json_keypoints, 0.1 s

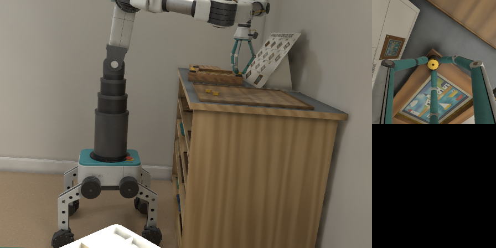R 576 -135 869, 0 0 -100, -99 17 0, 31, tips 0 -22 199, 19 11 200, -18 11 199. Base. Camera -66 -1785 1016, 23 94 -23, 97 -22 8
{"arm": {"points": [576.4, -135.3, 988.8, 601.4, -139.6, 868.9, 551.5, -131.1, 868.8], "thumb": [0.0, -21.9, 199.1], "index": [18.8, 11.3, 199.7], "middle": [-18.5, 10.8, 199.4]}, "base": [0.0, 0.0, 0.000]}

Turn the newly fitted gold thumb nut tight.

{"arm": {"points": [577.2, -136.0, 988.6, 599.6, -123.4, 868.6, 554.6, -148.4, 868.6], "thumb": [0.0, -21.7, 198.9], "index": [18.7, 11.1, 199.6], "middle": [-18.4, 10.6, 199.7]}, "base": [0.1, 0.0, 0.000]}
